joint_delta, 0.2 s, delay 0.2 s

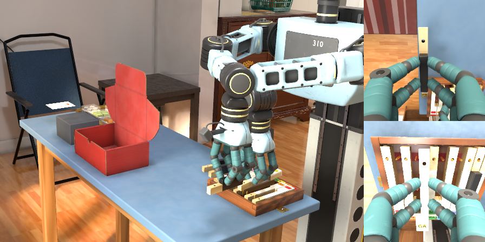R joints 85 -8 -100 68 -87 80 -15, 422 114 65, -7 0 -100, 2 -100 0, 8, tips 19 -12 131, 19 12 131, -19 12 131, -19 -11 131. L joints 99 26 -107 59 -77 82 -59, 603 202 145, 0 0 -100, -1 -100 0, 7, tips 19 10 131, 19 -13 131, -19 -12 131, -19 11 131. Torso joints 681. Base. Camera 1307 938 595, -58 -76 -31, -80 60 3

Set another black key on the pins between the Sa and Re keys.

R496502476528464469538499t500499500i500501500m500501500r500499500 L500501500501500500501493t500488495i500520490m500518491r500482491 B500500500
